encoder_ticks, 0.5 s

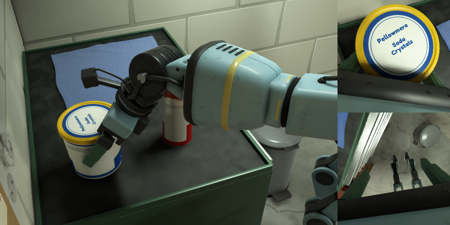R joints 138 6 -88 83 -64 97 -101, 431 37 225, 0 0 -100, 0 -100 0, 110. L joints -16 99 34 91 84 -53 -157, 534 601 77, 56 12 -82, 21 -98 0, 102. Torso joints 451. Camera 186 1011 555, 35 -70 -62, -90 -43 -2
3620,2114,1042,2989,1323,3155,899,110,1864,3171,2433,3085,3005,1443,257,102,451

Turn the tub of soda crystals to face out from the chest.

3620,2115,1042,2990,1323,3155,899,110,1853,3158,2431,3063,3062,1472,139,90,451
